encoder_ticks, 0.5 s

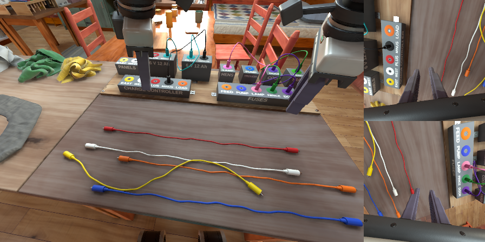R joints 138 51 -115 116 -71 96 -3, 404 -270 152, 15 -19 -97, 86 -46 22, 25. L joints 128 19 -111 88 -66 88 -19, 492 101 156, 17 12 -98, -97 -15 -19, 25. Torso joints 212. Base. Head 0 49. Camera 148 0 379, 66 0 -75, 0 -100 0
3621,2626,744,3369,1241,3137,2015,25,3509,2262,788,3048,1302,3046,1834,25,212,0,0,2048,2049,2602

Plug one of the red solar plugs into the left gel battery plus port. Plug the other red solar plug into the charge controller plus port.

3548,2526,711,3400,1240,3193,1969,25,3518,2300,735,3197,1260,3136,1776,25,212,0,0,2048,2049,2602
